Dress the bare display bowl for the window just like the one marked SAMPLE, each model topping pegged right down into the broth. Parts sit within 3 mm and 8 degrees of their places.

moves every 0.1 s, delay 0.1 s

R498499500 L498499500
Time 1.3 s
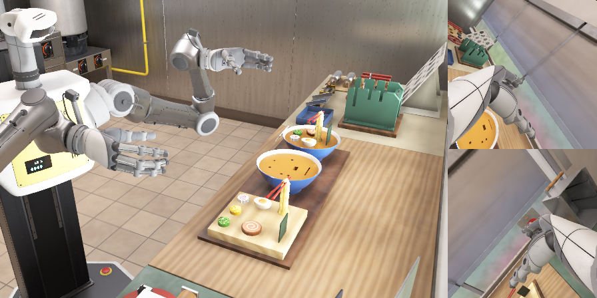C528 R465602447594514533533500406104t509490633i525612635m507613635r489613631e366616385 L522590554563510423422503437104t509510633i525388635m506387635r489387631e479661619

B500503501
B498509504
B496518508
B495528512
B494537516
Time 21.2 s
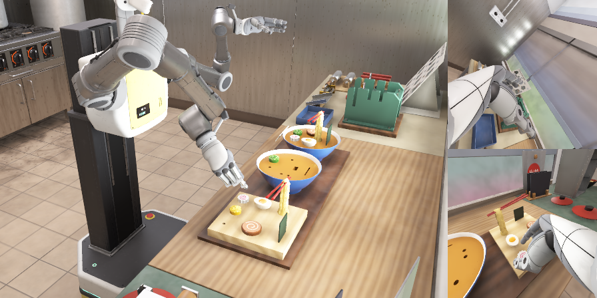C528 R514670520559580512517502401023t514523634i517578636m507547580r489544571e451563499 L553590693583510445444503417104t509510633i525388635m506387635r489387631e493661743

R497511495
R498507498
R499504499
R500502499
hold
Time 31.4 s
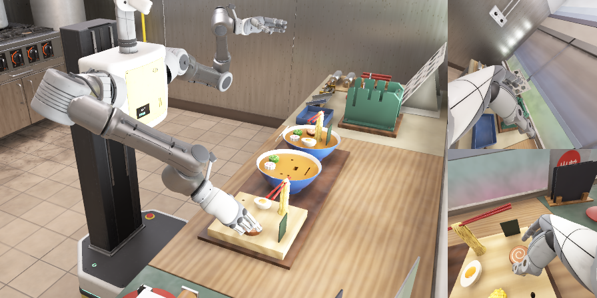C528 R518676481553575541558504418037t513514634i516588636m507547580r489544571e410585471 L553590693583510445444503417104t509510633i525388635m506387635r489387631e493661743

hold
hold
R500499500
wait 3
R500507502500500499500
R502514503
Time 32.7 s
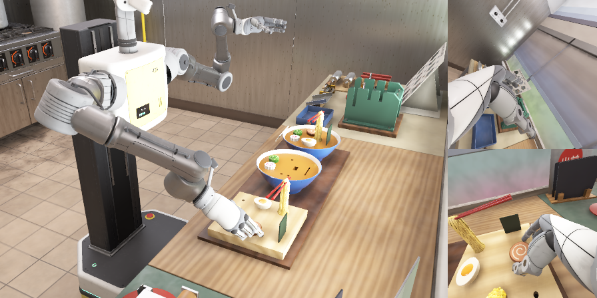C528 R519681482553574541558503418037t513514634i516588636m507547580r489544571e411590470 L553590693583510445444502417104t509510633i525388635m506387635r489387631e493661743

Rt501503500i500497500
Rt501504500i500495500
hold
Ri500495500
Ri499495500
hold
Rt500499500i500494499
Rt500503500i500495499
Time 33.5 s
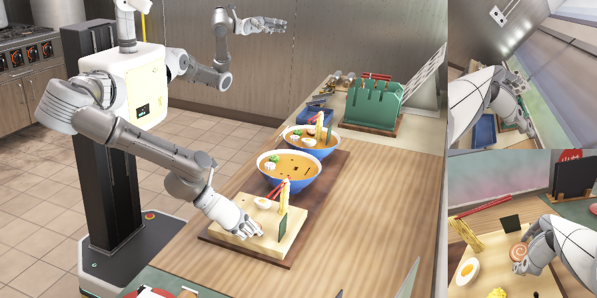C528 R519681482554574541558503418035t513514634i516584636m507547580r489544571e411590470 L553590693583510445444502417104t509510633i525388635m506387635r489387631e493661743

Rt501511499i501488498m500500497r500500498
Rt501519498i502483497r500500497
R499501501t501521497i502481496m500500496r500500497
R499499501t502521497i502480496m500500497r500500497
R499495501t501521497m500500497r500500497
R499491500t501520497m500500497r500500497
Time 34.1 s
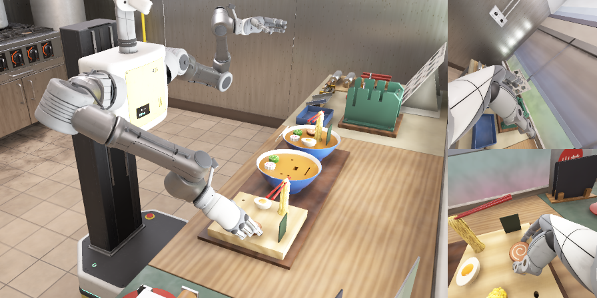C528 R519681482553574541558504418032t513516634i517582635m507547576r489544567e411590470 L553590693583510445444503417104t509510633i525388635m506387635r489387631e493661743

R499486500t501521497m500500497r500501497
R499482501t501521497m500500497r500501497
R499479507t501521497m500500497r500501497
R500476518t501521497m500500497e501481506
R502474530t501521496m500501497r500501498
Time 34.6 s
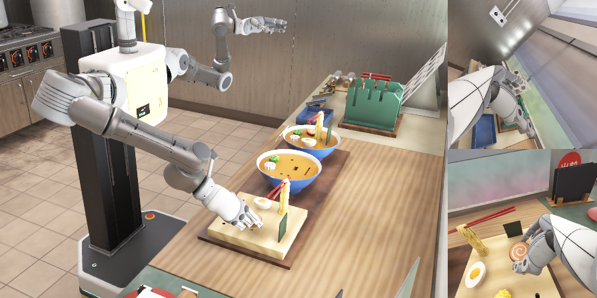C528 R519674483553574541557503418032t513516634i517582635m507547571r489545562e409585471 L553590693583510445444503417104t509510633i525388635m506387635r489387631e493661743

R505474539t501521496
R509476544t501520496r500501499
R513478545t501520497e523487509
R517480545t501520497r500501500e530487512
R521482544t501520497e535488514
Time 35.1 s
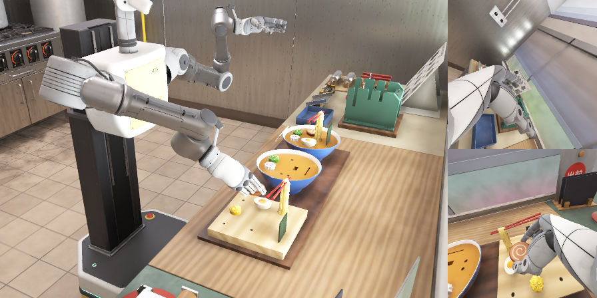C528 R523661503554574540557503418032t513516634i517582635m507548568r489546560e415577475 L553590693583510445445503417104t509510633i525388635m506387635r489387631e493661743

R525485542t501521497e538491515
R527487541t501521497e541493518
R528491541t501521497e543495520
R529495541t501520496e544498522
R529499541t501520496e544501524
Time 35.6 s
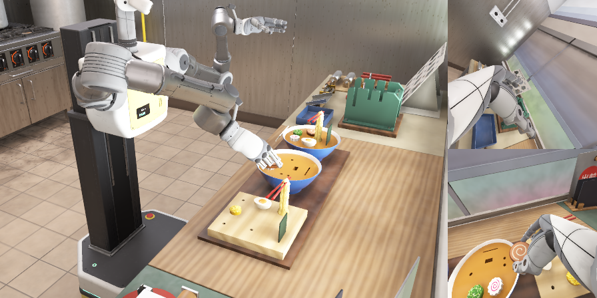C528 R537653527553574541558503418032t513516634i517582635m507548568r489547560e436572484 L554590693583510445445502417104t509510633i525388635m506387635r489387631e493661743

R528503542t501521496e543505526
R525507542t501520497e542508527
R522510540t501520497e539510527
R517511535t501520497
R512511526t501521497
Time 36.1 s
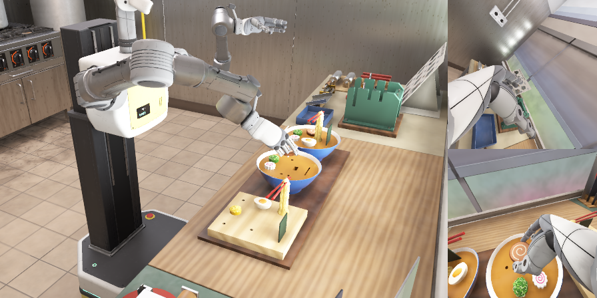C528 R552656550553574541558504418033t513516634i517582635m507548568r489547560e458574498 L554590693583510445445502417104t509510633i525388635m506387635r489387631e493660743

R507510517t501521497
R503508511t501521497
R501506506t501521496
R500504503t501521496
R500502501t501521496
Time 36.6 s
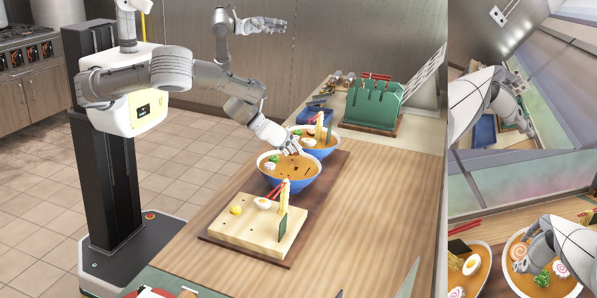C528 R557662559553574541558503418032t513516634i517582635m507548568r489547560e467579505 L554590693583510445444502417104t509510633i525388635m506387635r489387631e493660743

R499500500t501520496
Rt501520497
Rt501520497
Rt501521497
Rt501521496
Rt501521496
R498499499t501521496
Rt501520497
Rt501520497
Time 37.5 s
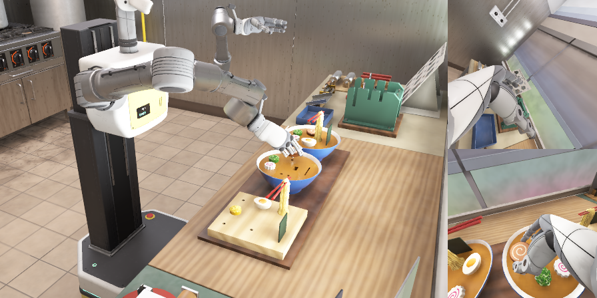C528 R557663560553574541558503418032t513516634i517582635m507548568r489547560e468580505 L554590693583510445444502417104t509510633i525388635m506387635r489387631e493661743

Rt501520497
Rt501521496
Rt501521496
R499501499501500501500t501521496
R499504498502500502500t501520496
R499505498t501520497
R499505499t501520497
